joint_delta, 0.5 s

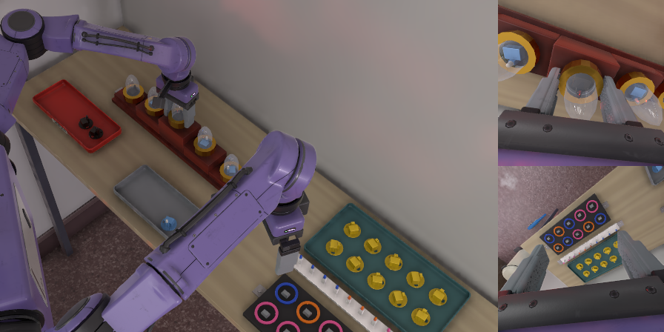R joints 152 22 42 67 10 -127 70, 519 -212 415, 0 0 -100, 0 100 0, 94. L joints 110 66 67 96 -51 -102 95, 517 366 102, 0 0 -100, -57 82 0, 55. Torso joints 733. Base. Camera 260 -685 1323, 24 55 -80, 94 -35 5

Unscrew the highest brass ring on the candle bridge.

R499501500503496504499500 L533492458496507518940490 T502 B500500500
